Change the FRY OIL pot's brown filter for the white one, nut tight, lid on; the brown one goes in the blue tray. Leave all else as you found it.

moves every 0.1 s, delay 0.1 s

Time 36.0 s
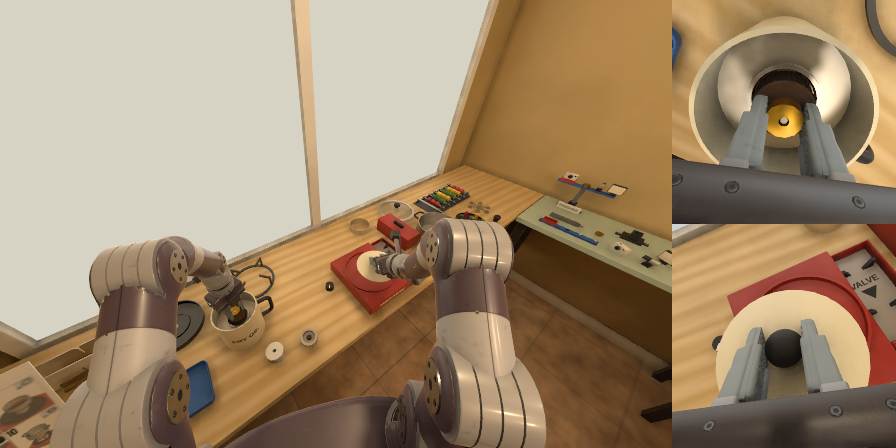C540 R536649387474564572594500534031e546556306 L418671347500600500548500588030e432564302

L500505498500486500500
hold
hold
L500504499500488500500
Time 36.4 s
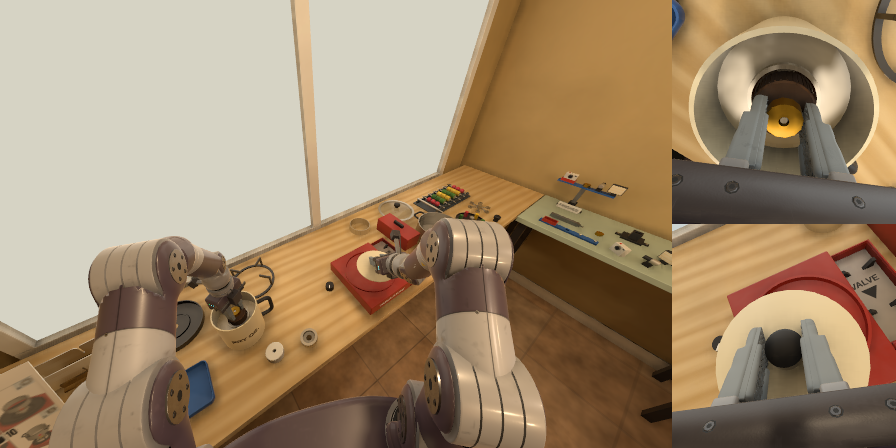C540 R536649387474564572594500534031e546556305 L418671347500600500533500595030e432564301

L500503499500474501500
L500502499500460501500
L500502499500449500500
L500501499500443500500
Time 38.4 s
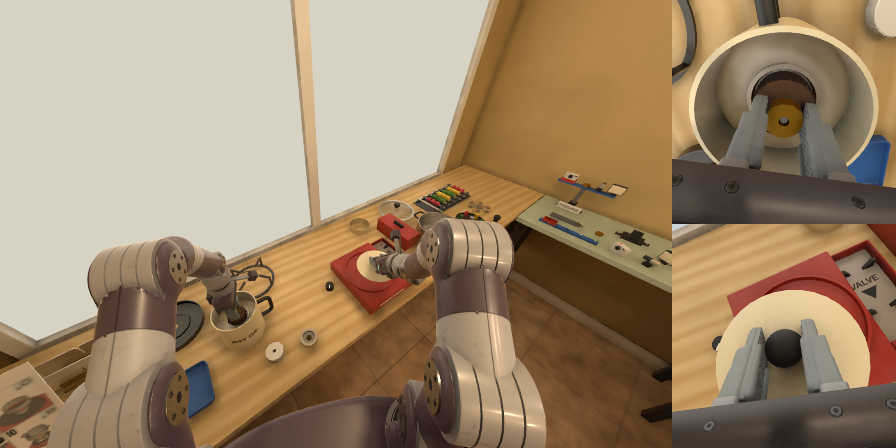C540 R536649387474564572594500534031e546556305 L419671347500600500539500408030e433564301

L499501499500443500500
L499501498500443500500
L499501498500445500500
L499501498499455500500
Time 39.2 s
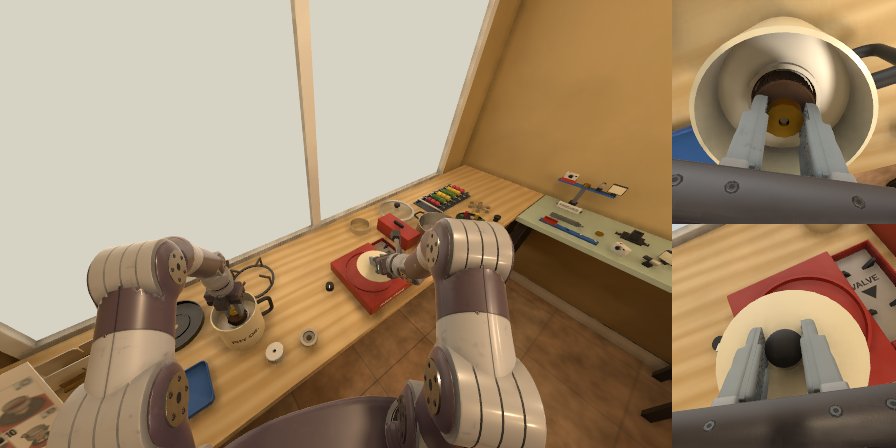C540 R536649387474564572594500534031e546556305 L419671346500600500600500509030e433563300

hold
L499501498500500500511
hold
hold
hold
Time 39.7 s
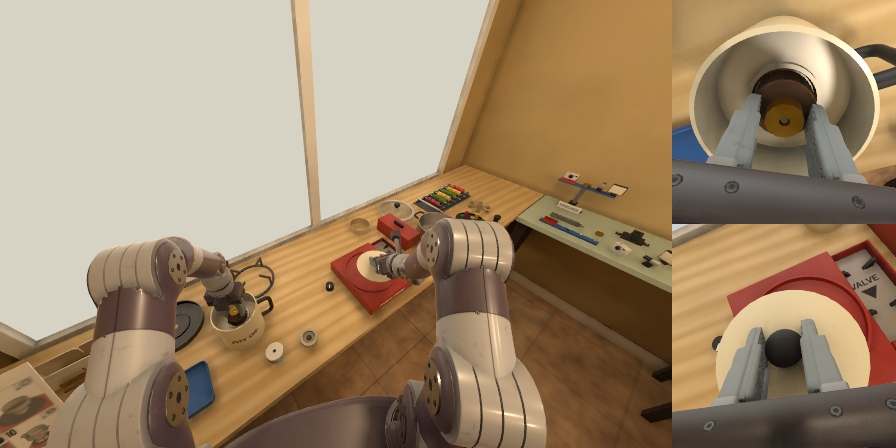C540 R536649387474564572594500534031e546556305 L418672346500600500599500510041e433564300

L500499500500507500500
L501499500500519500500
L501499499500533500500
L500499499500547500500
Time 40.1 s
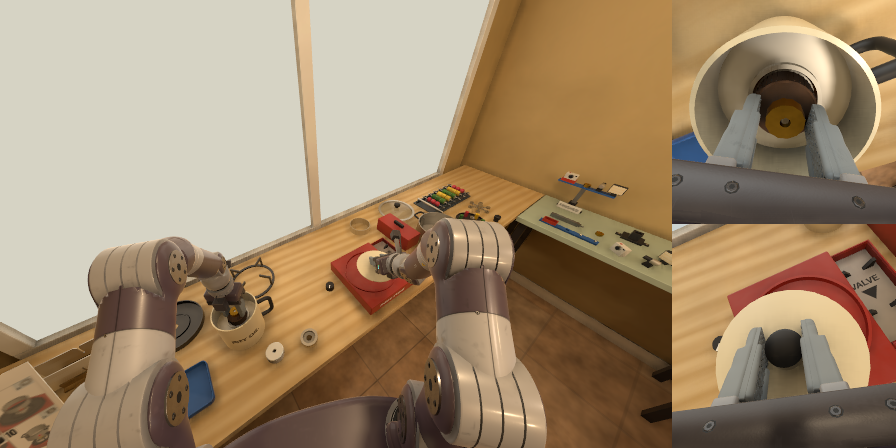C540 R537649387474564572594500534031e546556305 L419672346500600500600500497041e433564301

L500499499500555500500
L500499499500557500500
L500499499500558499500
L500499499500558499500
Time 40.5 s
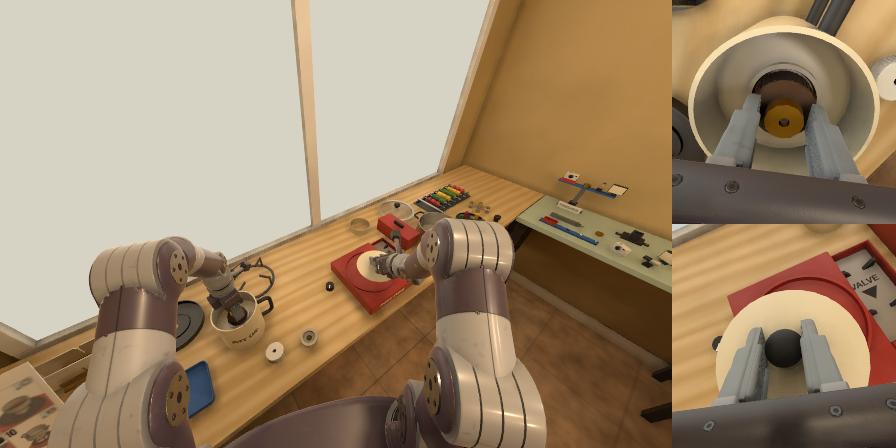C540 R537649387474564572594500534031e546556305 L419672346500600500577500436041e433564301

L499499499500558500500
L500499498500558500500
L500499499500558499500
L500499499500558499500
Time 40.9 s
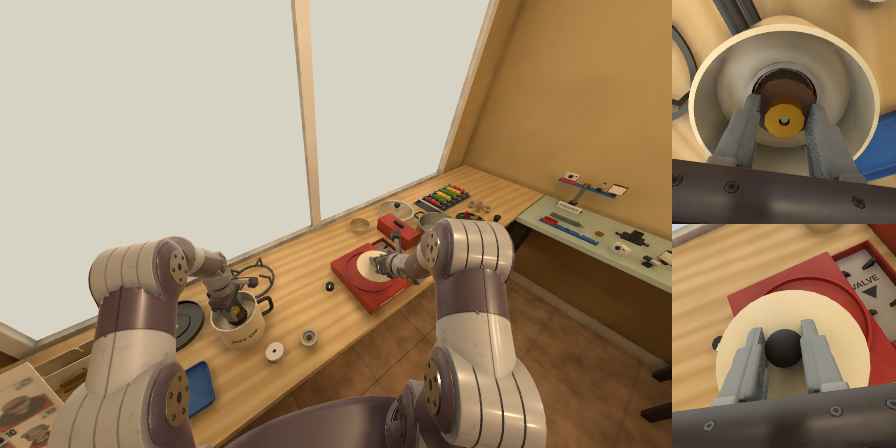C540 R537649387474564572594500534031e546556305 L419671346500600500490500401041e433564300

L500499499500558499500
L500499499500558500500
L500499499500558500500
L500499499500558500500
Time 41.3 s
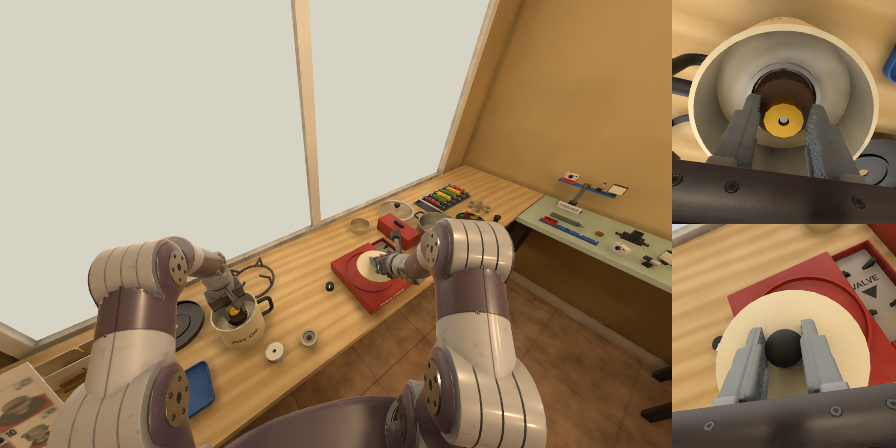C540 R537649387474564572594500534031e546556305 L419671346500600500417500444041e433564300

L500499499500558499500
L500499499500558499500
L500499499500558500500
L500499499501558500500
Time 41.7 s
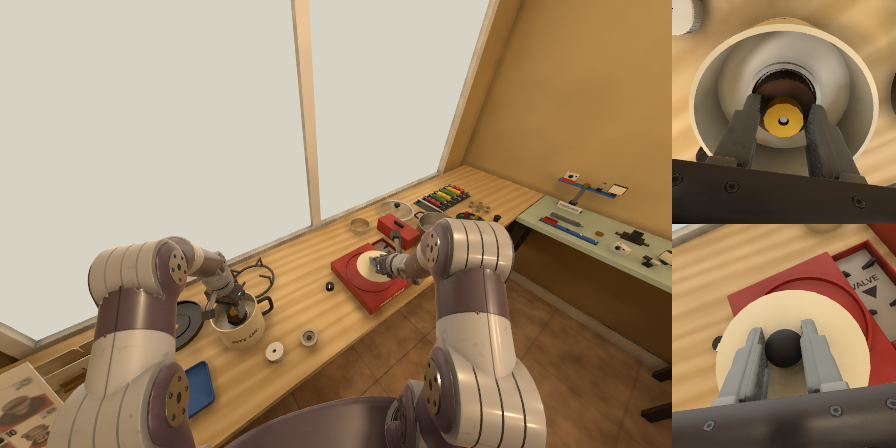C540 R537649387474564572594500534031e546556305 L419671346500600500404500527041e433564300

L500499498500558500500
L500499498500558500500
L500499499500558499500
L500499499500558499500
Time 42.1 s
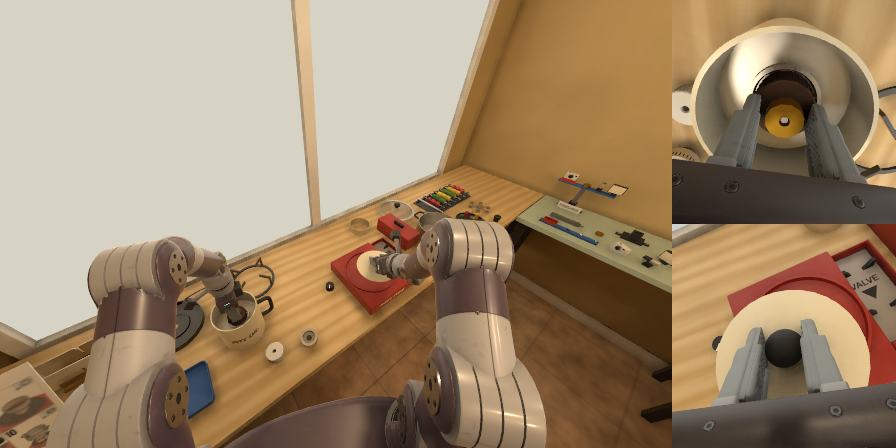C540 R537649387474564572594500534031e546556305 L419671346500600500459500591041e433564300

L500499499501552500500
L500499499501540500500
L500499499500525500500
L500499500500511500500
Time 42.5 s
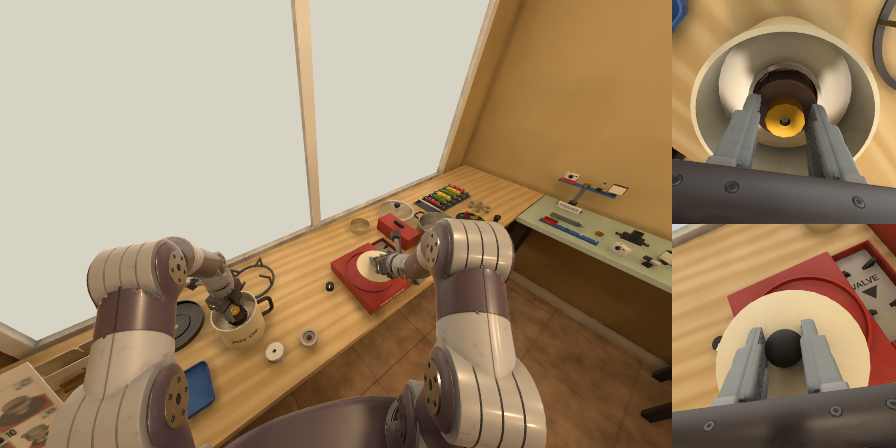C540 R537649387474564572594500534031e546556305 L419671346500600500533500595041e433563300

hold
hold
hold
L500499498500499500460
hold
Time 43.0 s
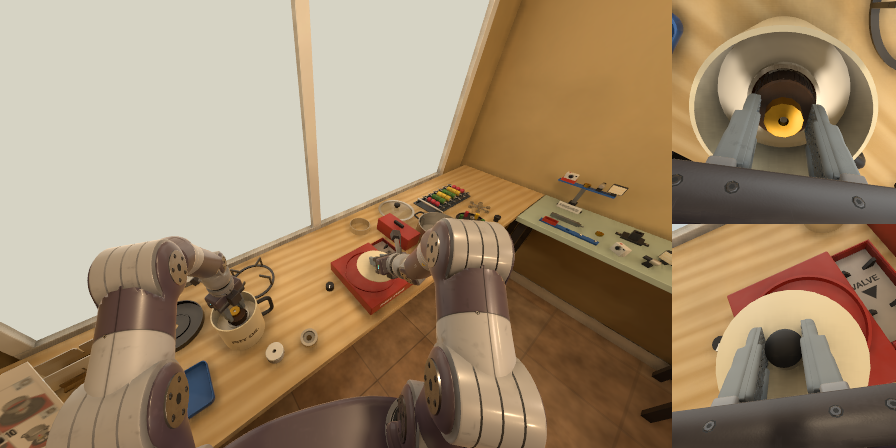C540 R537649387474564572594500534031e546556305 L419671346500600500542500591041e433564300

L500499499500500500500
hold
L499499499500494500500
L499499499500482500500
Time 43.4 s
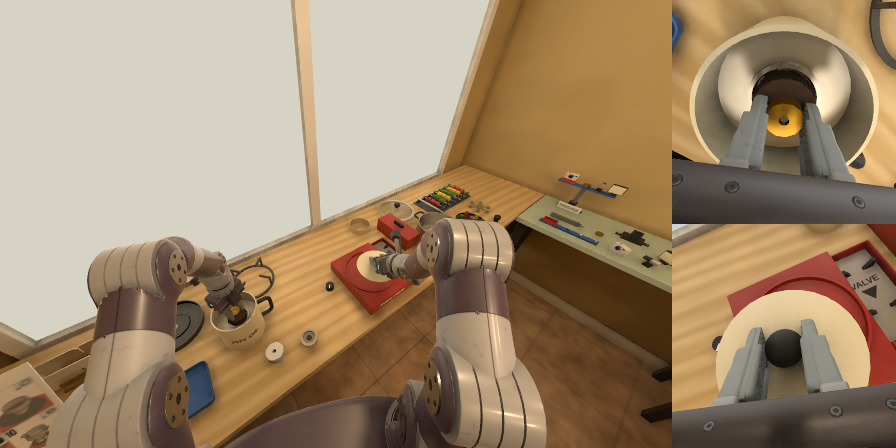C540 R537649387474564572594500534031e546556305 L419671346500600500541500591030e433564300

L499500499500467500500
L499500499500453500500
L499500499500445501500
L500500499500442501500
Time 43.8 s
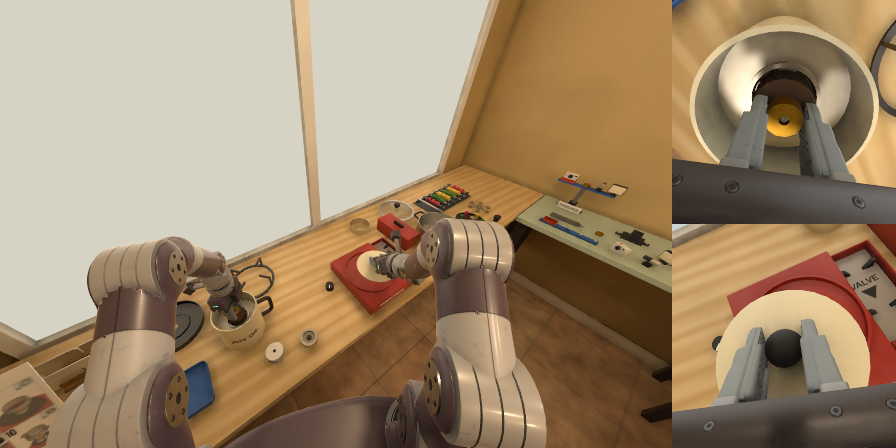C540 R536649387474564572594500534031e546556305 L418671346500600500497500600030e433564300

L500500499500442501500
L499500499500442500500
L499500499500442500500
L499500499500442501500
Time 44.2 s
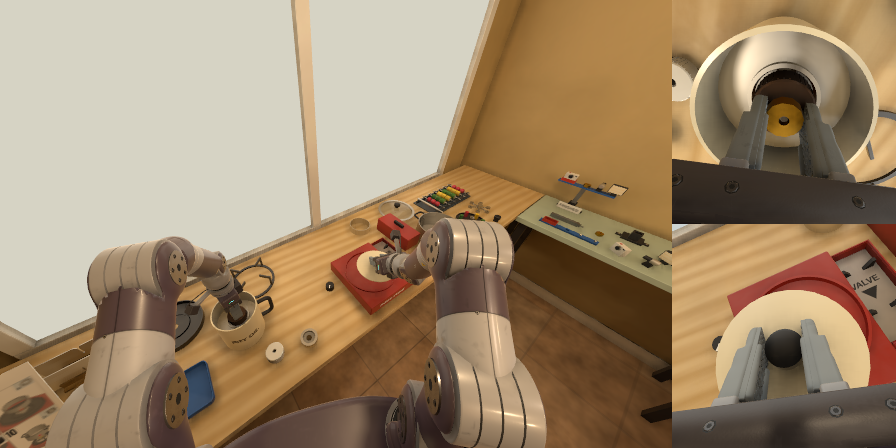C540 R536649387474564572594500534031e546556305 L419671346500600500421500562030e433564300

L499500499500442501500
L500500499500442500500
L500500499500442500500
L500500499500442501500
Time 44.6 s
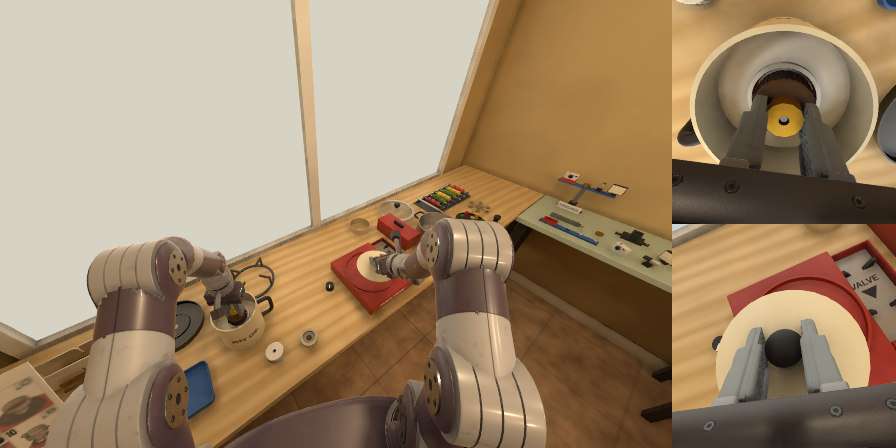C540 R536649387474564572594500534031e546556305 L419671346500600500402500480030e433564300

L500500499499442501500
L500500499499442500500
L500500499500442500500
L500500499500442501500
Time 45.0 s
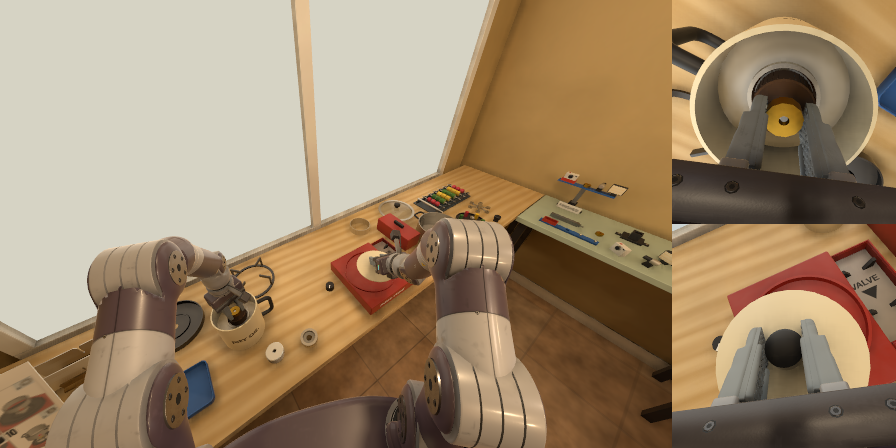C540 R536649387474564572594500534031e546556305 L419671346500600500453500412030e433564300

L500500499500442501500
L500501499500442500500
L500501499500442500500
L500501499500442500500
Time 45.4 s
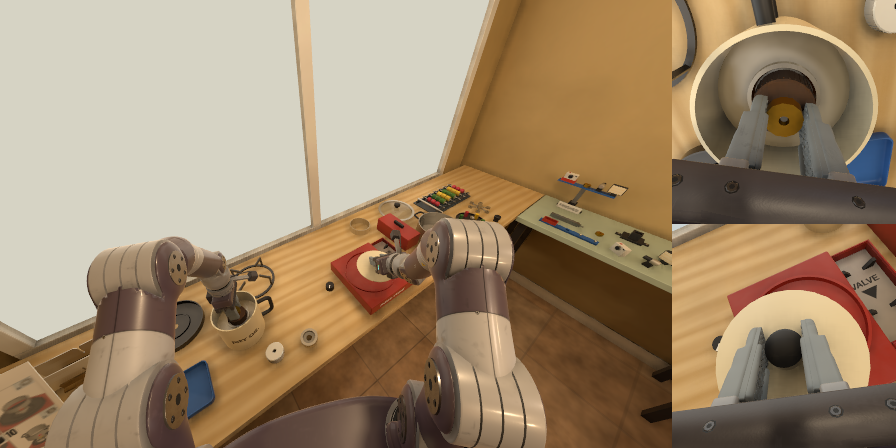C540 R536649387474564572594500534031e546556305 L419671346500600500537500407030e433564300

L500501499500441500500
L500501499499442500500
L500501499499449500500
L500501499500460500500
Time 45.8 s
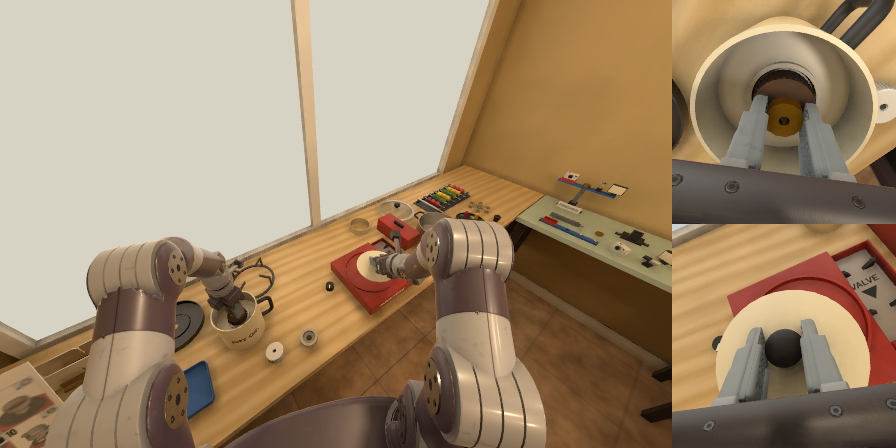C540 R536649387474564572594500534031e546556305 L419671347500600500595500469030e433564300

L500501499500474500500
L500501499500489500500
hold
L500501499500500500500
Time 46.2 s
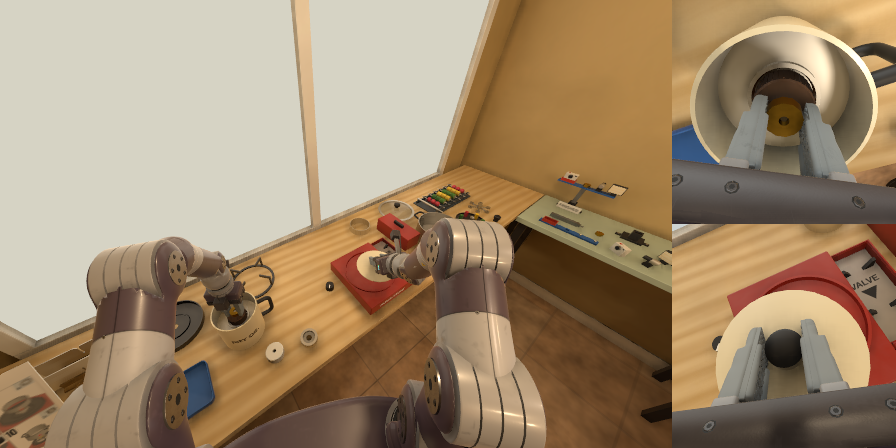C540 R536649387474564572594500534031e546556305 L419671346500600500600500509030e433564300

hold
L500501499500500500511
hold
hold
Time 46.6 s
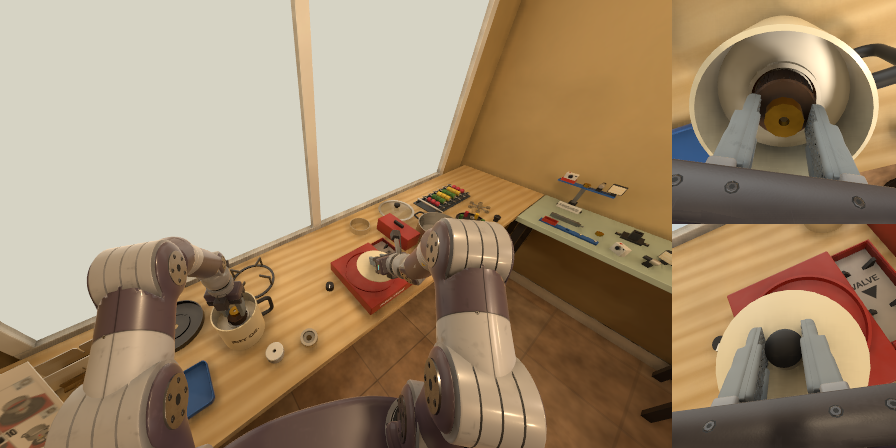C540 R536649387474564572594500534031e546556305 L419671346500600500599500510041e433564300

hold
L500498499500507500500
L500499499500519500500
L500499499500533500500
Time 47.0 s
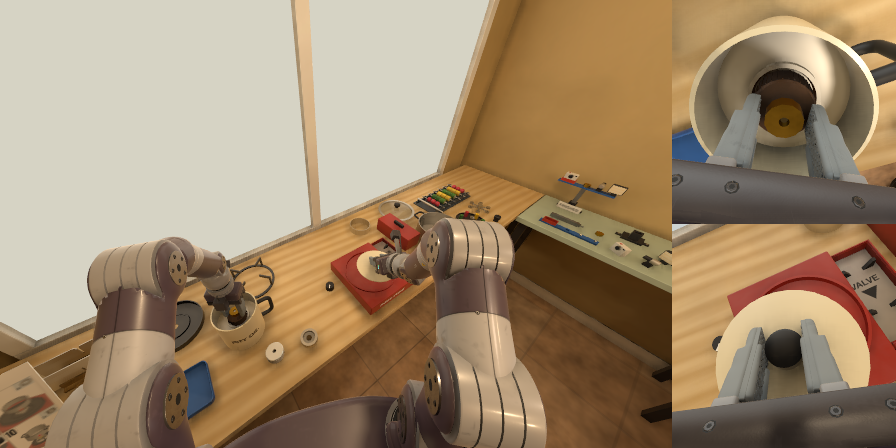C540 R537649387474564572594500534031e546556305 L419671346500600500600500502041e433564300

L500499499500546500500
L500499499500555500500
L500499499500558500500
L499499499500558499500
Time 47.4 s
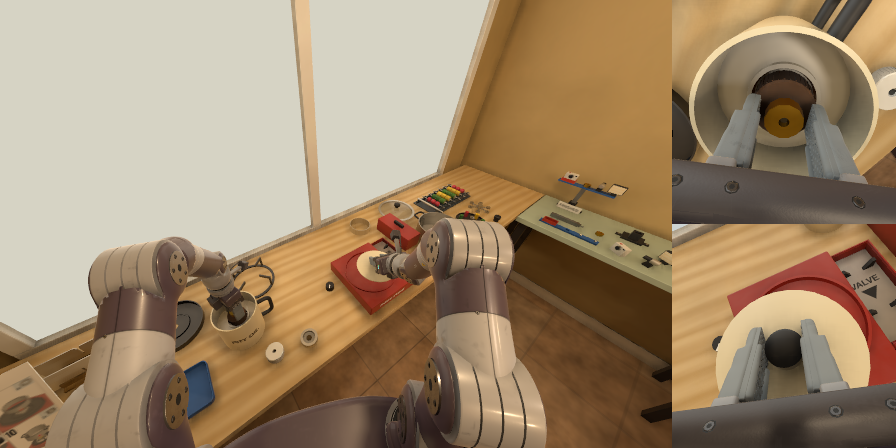C540 R537649387474564572594500534031e546556305 L419671346500600500577500436041e433564300

L499499499500558499500
L500499499500558499500
L501499499500558500500
L500499499501558500500
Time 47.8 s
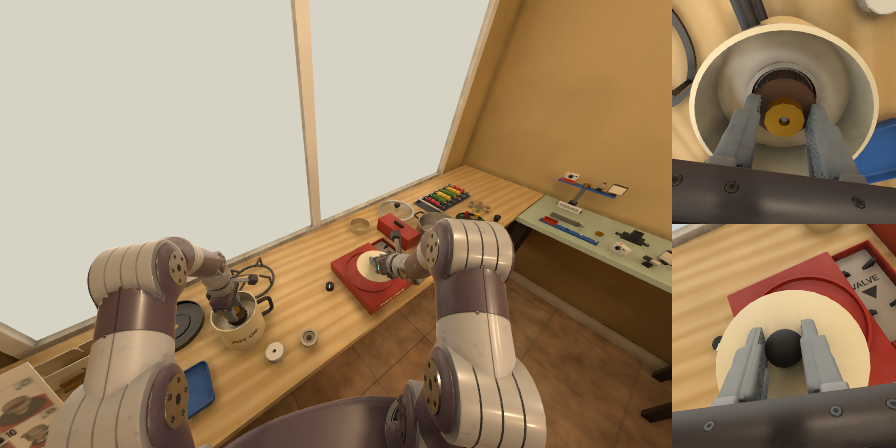C540 R537649387474564572594500534031e546556305 L419671346500600500500500400041e433564300

L500499499500558499500
L500499498500558499500
L500499499500558500500
L500499499500558500500
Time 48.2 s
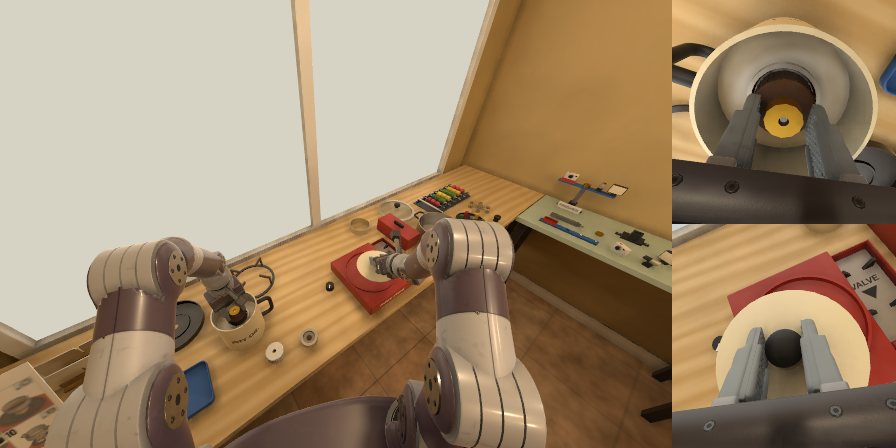C540 R537649387474564572594500534031e546556305 L419671346500600500424500435041e433564300

L500499499500558500500
L500499499500558500500
L500499499500558500500
L500499499500558499500
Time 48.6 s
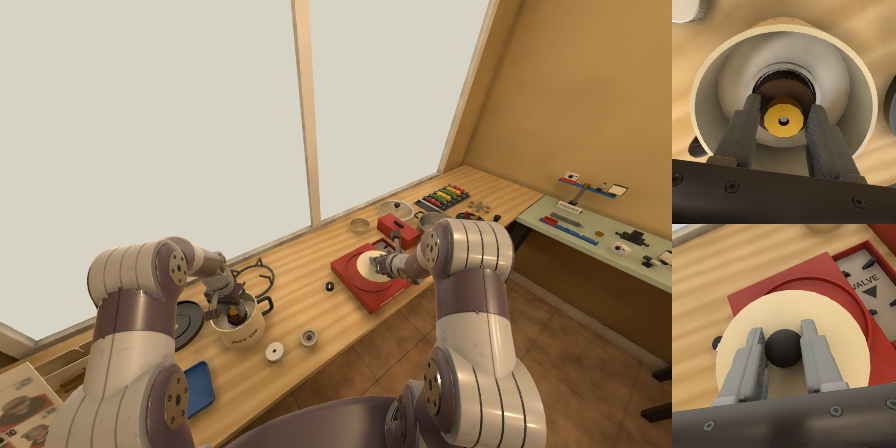C540 R537649387474564572594500534031e546556305 L419671346500600500401500517041e433564300

L500499499500558499500
L500499499500558500500
L500499499501558500500
L500499499501558500500
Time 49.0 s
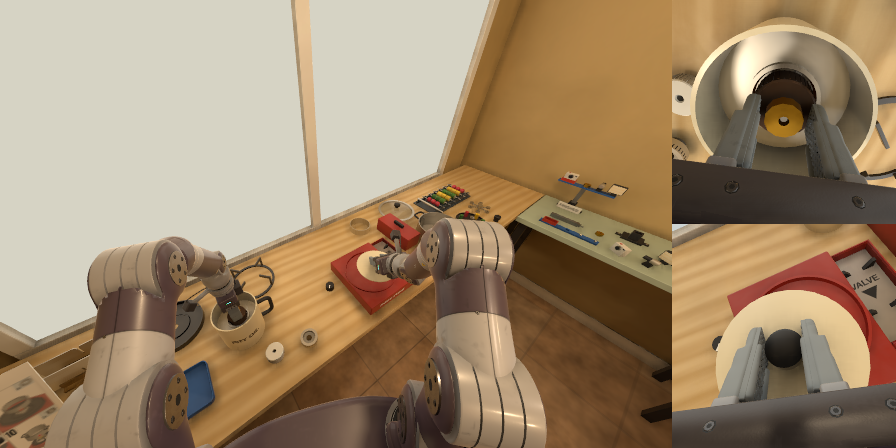C540 R537649387474564572594500534031e546556305 L419671346500600500450500587041e433564300

L500499499500557500500
L500499499500551500500
L500499499500540500500
L500499499500525500500
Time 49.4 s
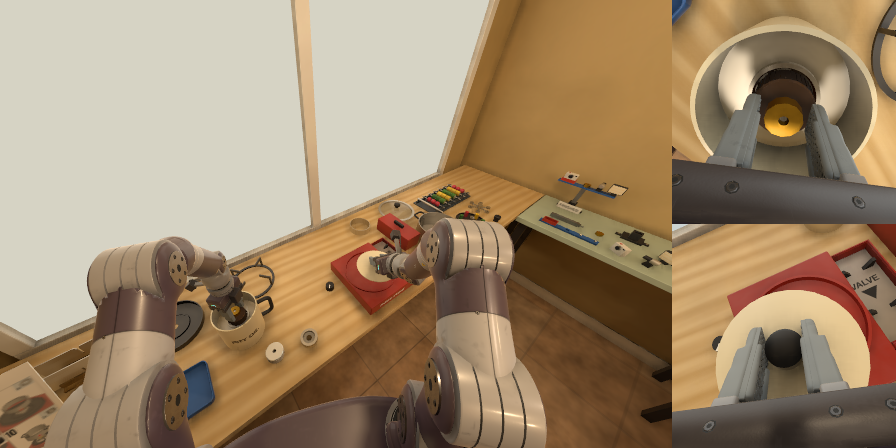C540 R537649387474564572594500534031e546556305 L419671346500600500527500596041e433564300

L500499499500511500500
hold
hold
L500499499500500500460
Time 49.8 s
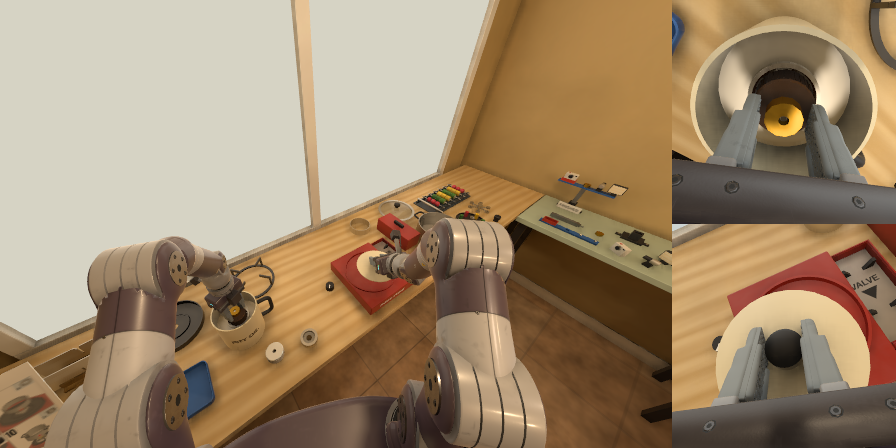C540 R537649387474564572594500534031e546556305 L419671346500600500542500591041e433564300

hold
hold
hold
L500499499500497500500
L500499499500487500500
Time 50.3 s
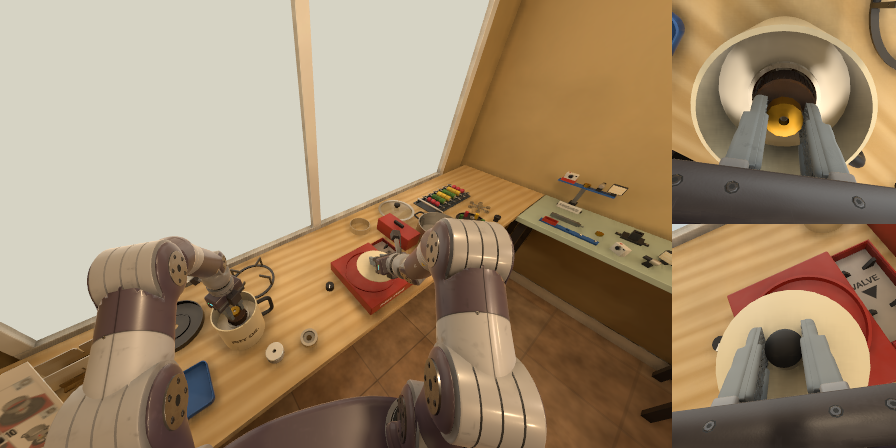C540 R537649387474564572594500534031e546556305 L419671346500600500541500591030e433564300

L500499499500475500500
L500500499500460500500
L500500499500449500500
L500500499500443500500
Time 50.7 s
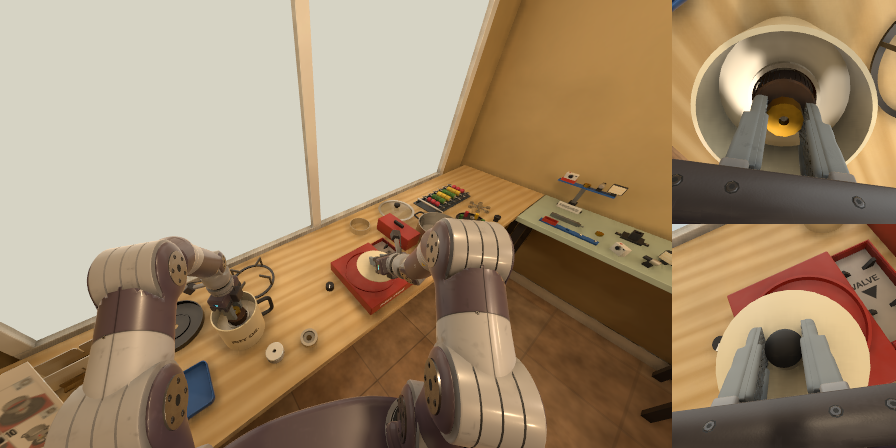C540 R536649387474564572594500534031e546556305 L419671346500600500496500600030e433564300

L500500499500442501500
L500500499500442501500
L500500499500442501500
L500500499500442500500
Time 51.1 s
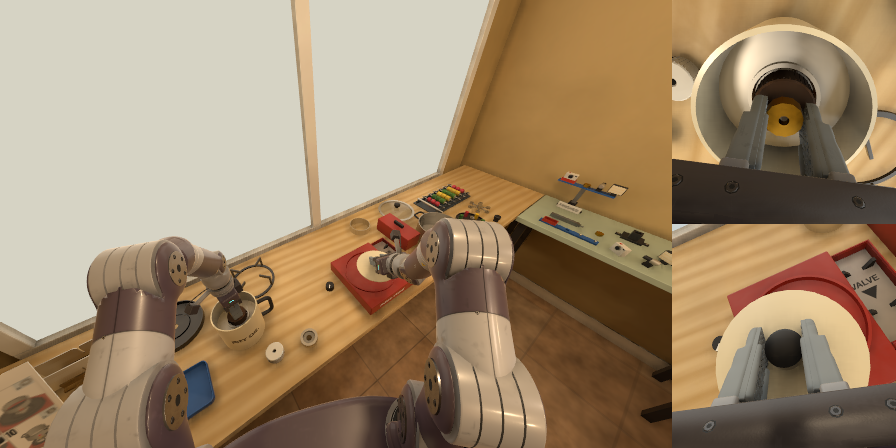C540 R536649387474564572594500534031e546556305 L419671346500600500421500562030e433564300

L500500499500442500500
L500500499500442501500
Re500500499 L500500499500442501500e499498503
L500500499500442501500
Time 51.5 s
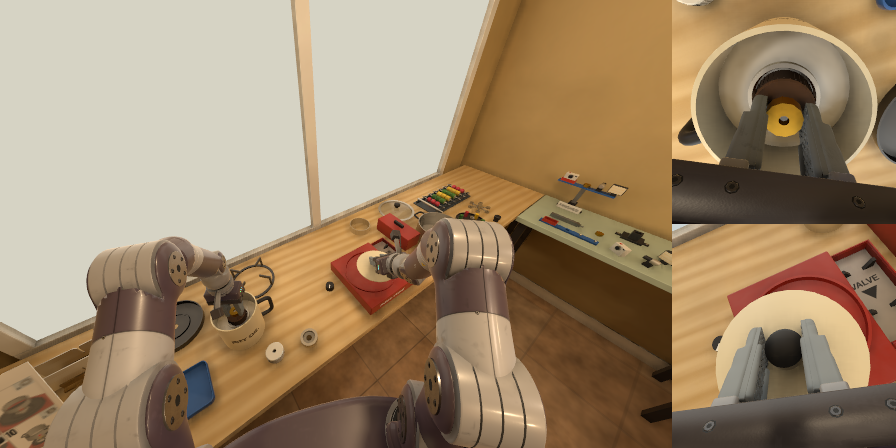C540 R536649387474564572594500534031e546556305 L419671346500600500402500480030e433564300

L500500499500442500500
L500500499500442500500
L500500499500442501500
L500500499500442501500
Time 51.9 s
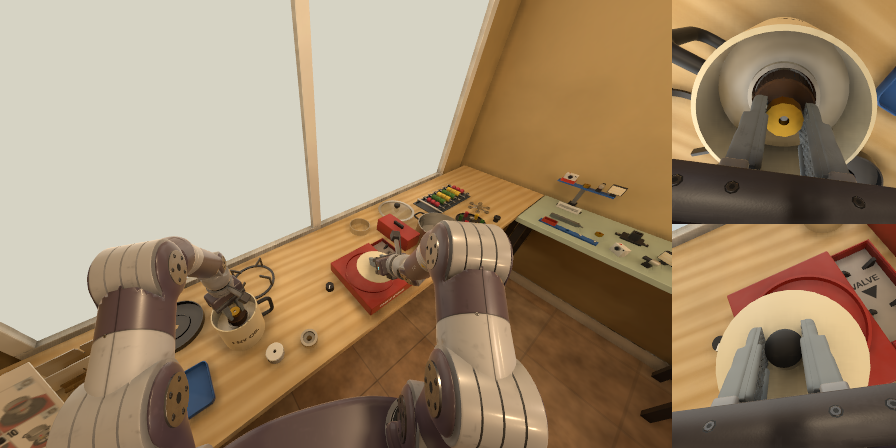C540 R536650387474564572594500534031e546557305 L419671346500600500443500418030e433564300

L500500499499442500500
L500500499499442500500
L500500499500442501500
L500501499500442501500
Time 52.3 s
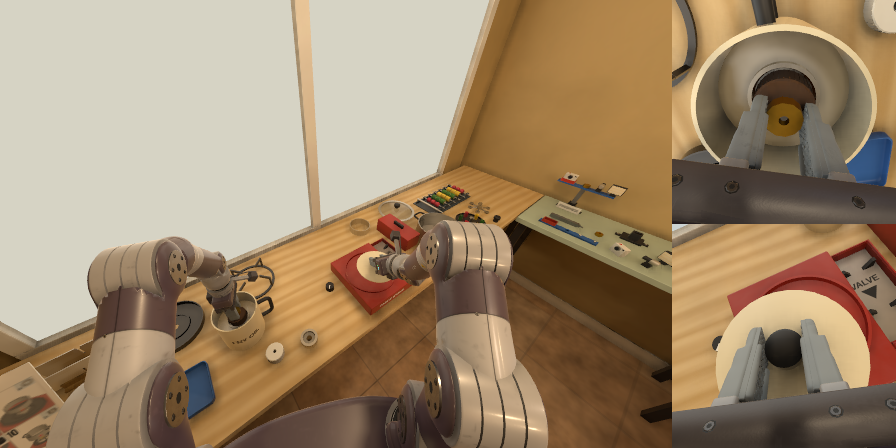C540 R536650387474564572594500534031e546557305 L419671346500600500537500407030e433564301

L500501499500442500500
L500501499500442500500
L500501499499444500500
L500501499500454500500
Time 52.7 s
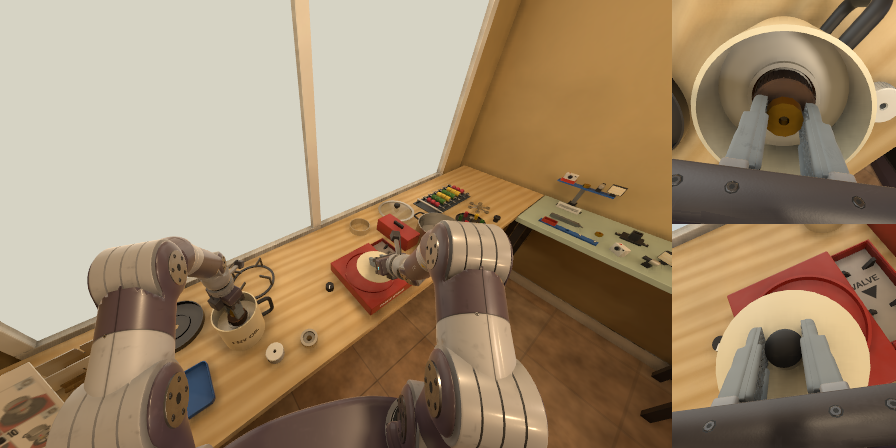C540 R536650387474564572594500534031e546557305 L419671346500600500595500468030e433564300

L500501499500466500500
L500501499500482500500
L500501499500494500500
hold
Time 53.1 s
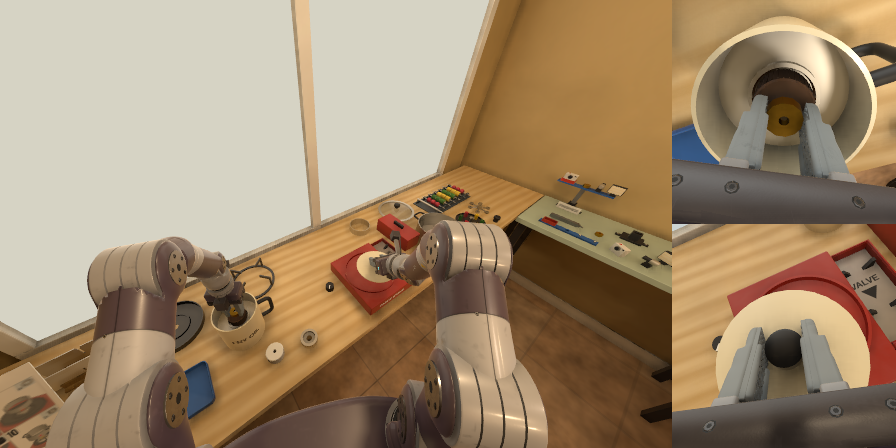C540 R536650387474564572594500534031e546557305 L419671346500600500600500509030e433564300

hold
L500501499500501500511
hold
hold
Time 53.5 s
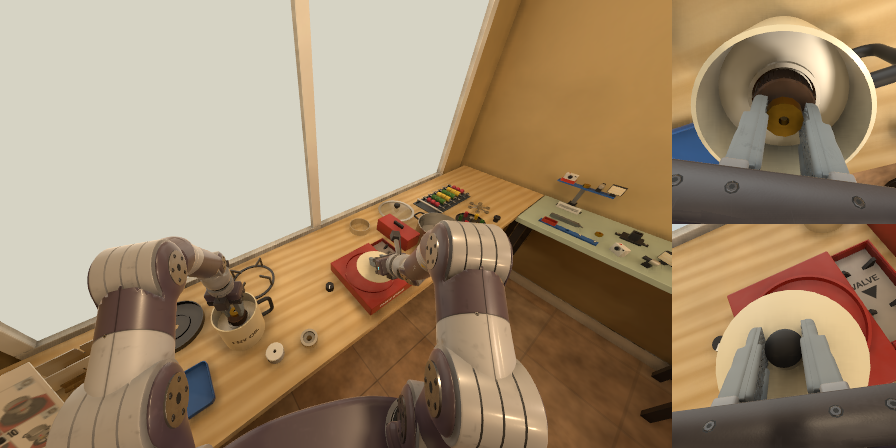C540 R536650387474564572594500534031e546557305 L419671346500600500600500510041e433564300

hold
L500498499500502500500
L500498499500512500500
L500499499500525500500
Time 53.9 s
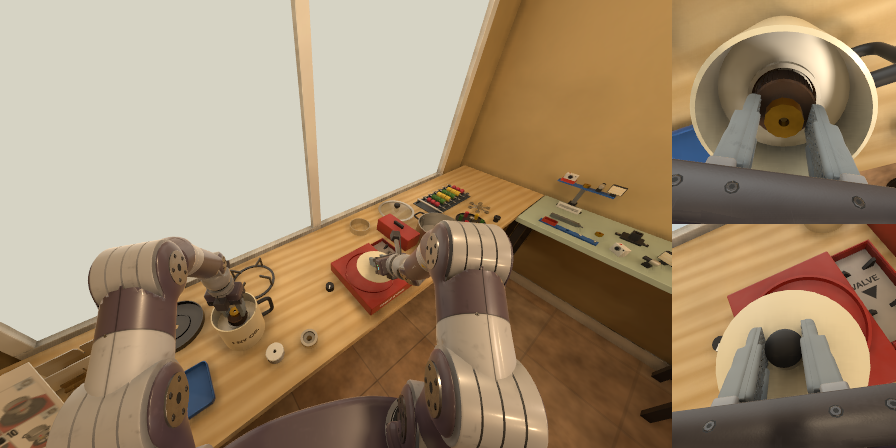C540 R537650387474564572594500534031e546557305 L419671346500600500600500506041e433564300

L500500499500540500500
L500499499500552500500
L499499499500557500500
L500499498500558499500
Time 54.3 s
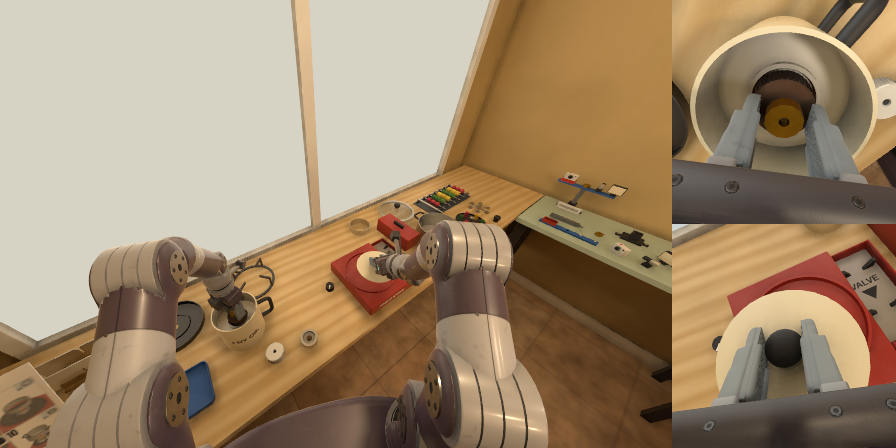C540 R537650387474564572594500534031e546557305 L419672346500600500589500454041e433564300

L500499498500558499500
L500499499500558500500
L500499499500558500500
L500499499500558499500
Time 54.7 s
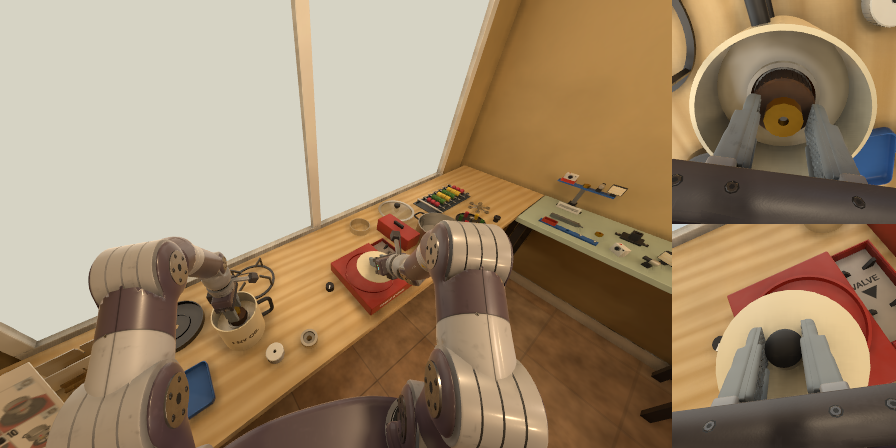C540 R537650387474564572594500534031e546557305 L419671346500600500511500401041e433564300

L500499499500558499500
L500499499500558499500
L500499499500558500500
L500499499500558500500
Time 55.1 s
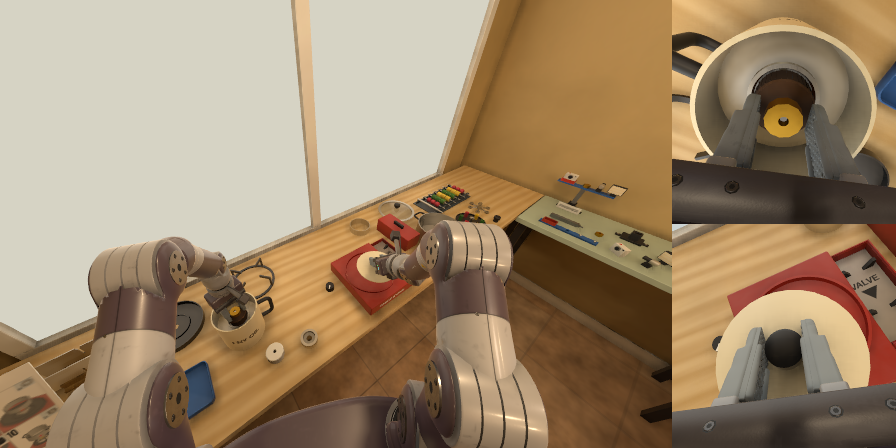C540 R537650387474564572594500534031e546557305 L419671346500600500431500428041e433564300

L500499499500558500500
L500499499500558499500
L500499499500558499500
L499499499500558500500
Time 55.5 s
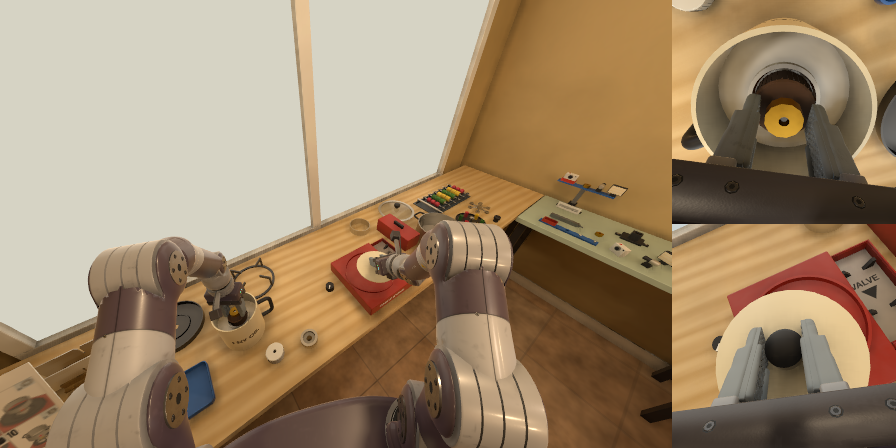C540 R536650387474564572594500534031e546557305 L419671346500600500400500506041e433564300

L500499499501558500500
L500499499500558500500
L500499499500558500500
L500499499500558499500
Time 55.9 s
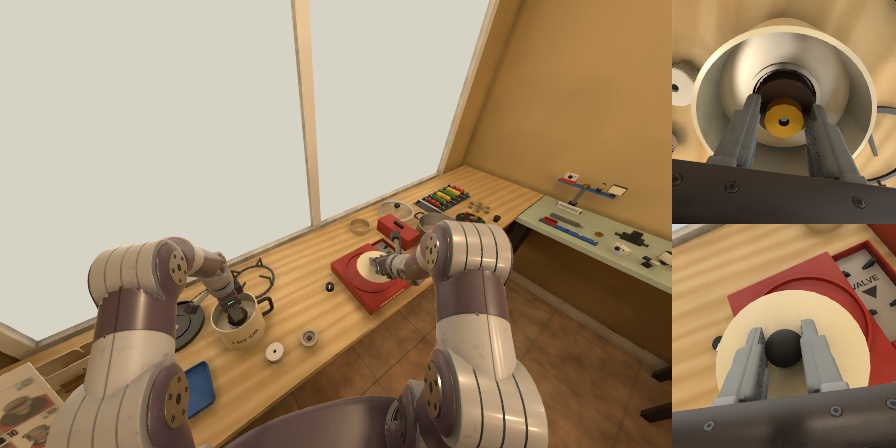C540 R536650387474564572594500534031e546557305 L419671346500600500440500580041e433564300

L500499499500558499500
L500499499500556500500
L500499499501546500500
L500499499501533500500
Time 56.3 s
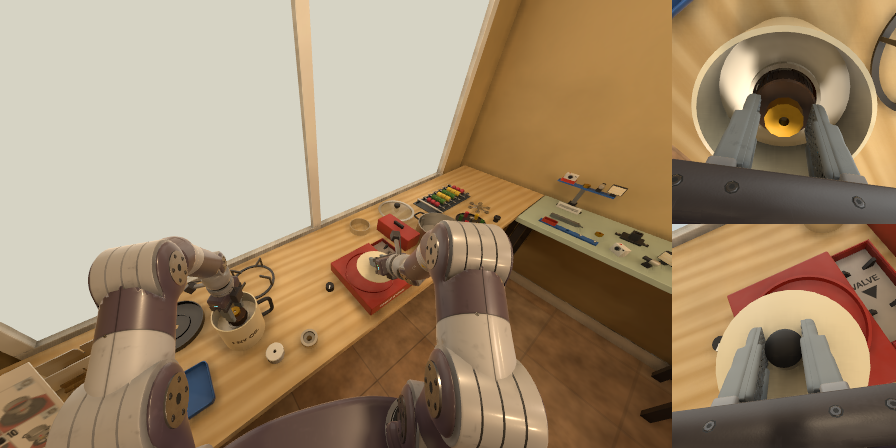C540 R537650387474564572594500534031e546557305 L419671346500600499512501599041e433564300

L500499499500517500500
L500499499500506500500
hold
hold
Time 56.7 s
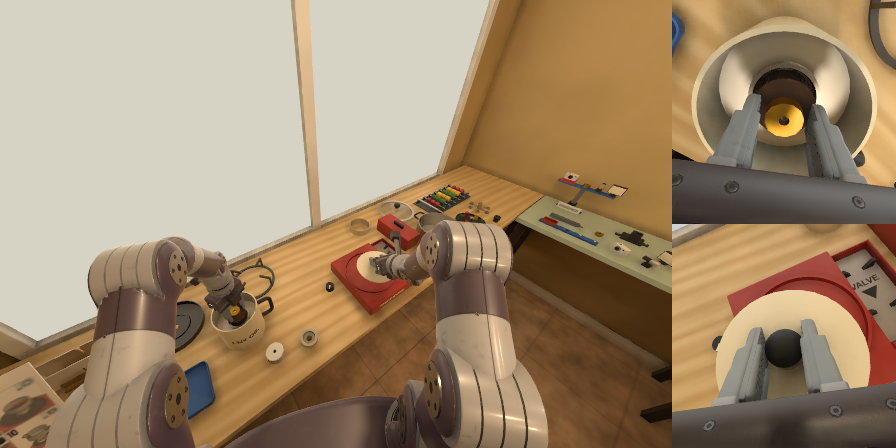C540 R537650387474564572594500534031e546557305 L419671346500600500542500591041e433564300

L500500499500499500460
hold
L500499499
hold
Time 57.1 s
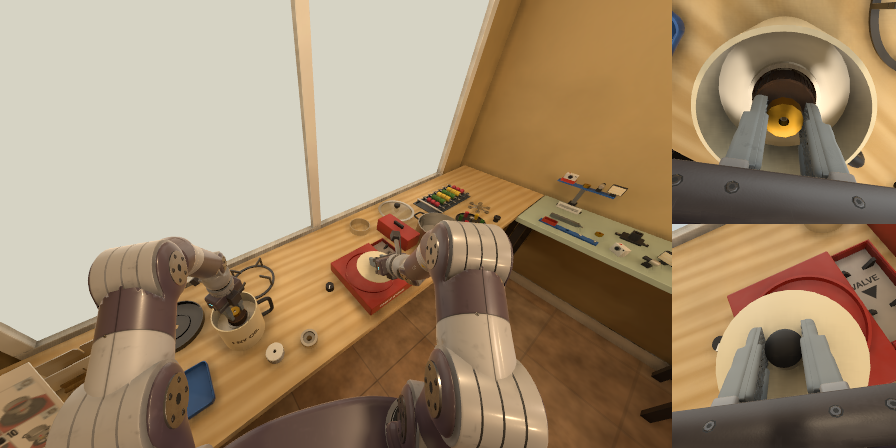C540 R536650387474564572594500534031e546557305 L419671346500600500541500591030e433564300

L500499499500498500500
L500499499500488500500
L500499499500475500500
L500500499500460500500
L500500499500448500500
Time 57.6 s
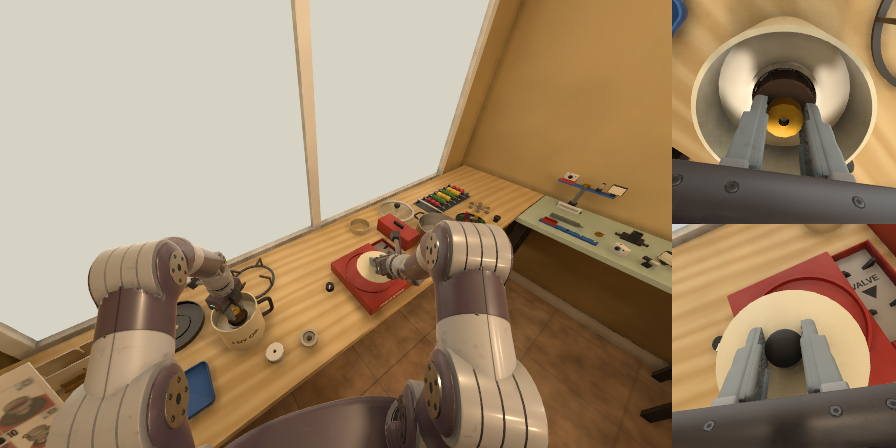C540 R537650387474564572594500534031e546557305 L419671346500600500524500597030e433564300

L500500499500443500500
L500500499500442501500
L500500499500442501500
L500500499500442500500
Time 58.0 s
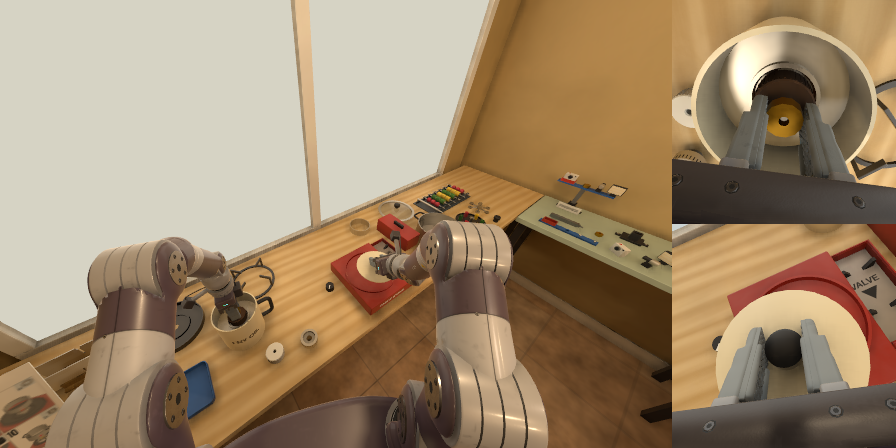C540 R536650387474564572594500534031e546557305 L419671346500600500445500584030e433564300

L500500499500442500500
L500500499500442500500
L500500499500442500500
L500500499500442500500
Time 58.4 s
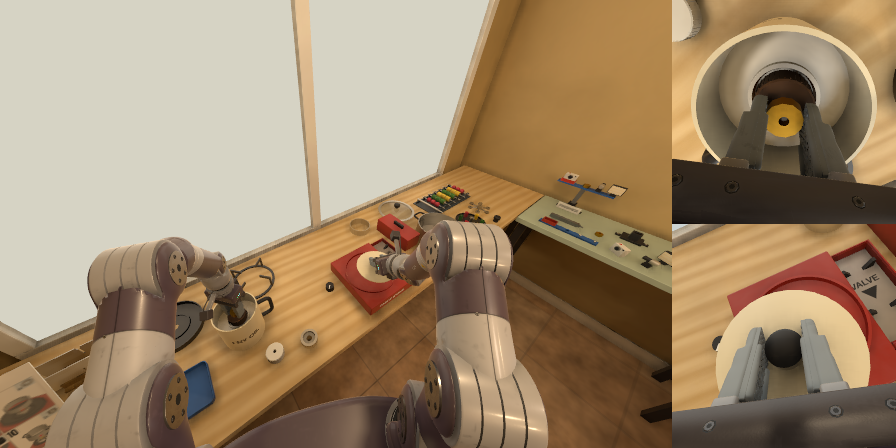C540 R536650387474564572594500534031e546557305 L419671346500600500401500512030e433564300

L500500499500442501500
L500500499499442501500
L499500499499442500500
L499500499500442500500
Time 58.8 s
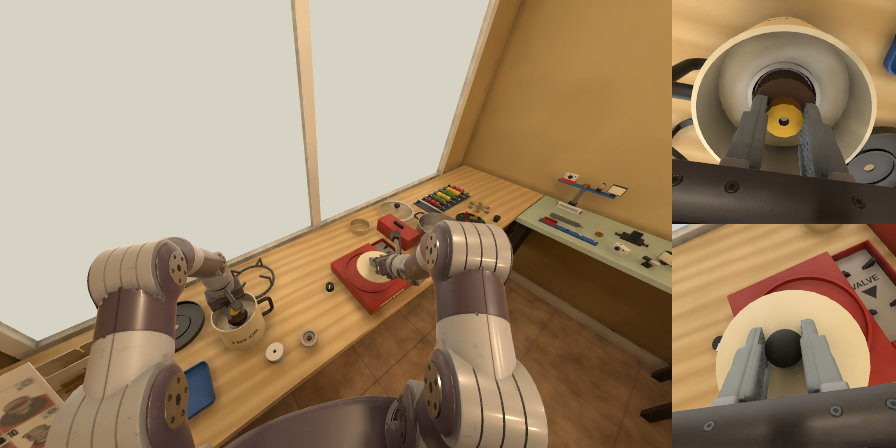C540 R536650387474564572594500534031e546557305 L419671346500600500427500431030e433564300

L499500499500442501500
L499500499500442501500
L499500499500442501500
L499500499500442500500
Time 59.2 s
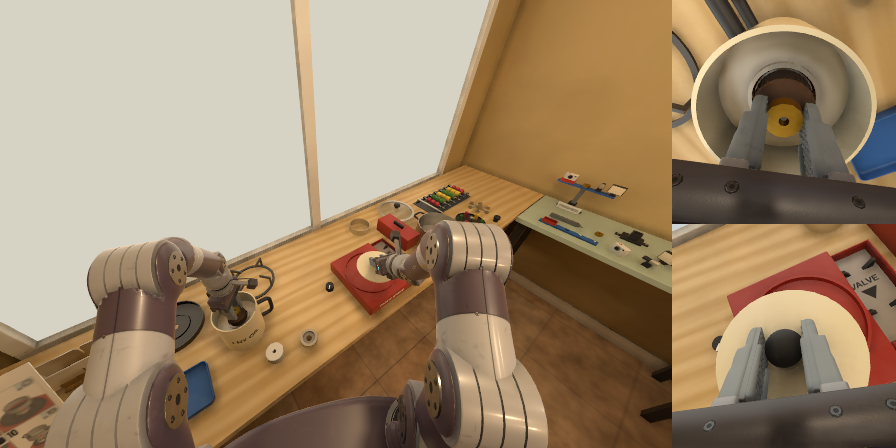C540 R536650387474564572594500534031e546557305 L419671346500600500506500400030e433564300

L499501499499442500500
L499501499499442501500
L499501499499442501500
L500501499500444500500
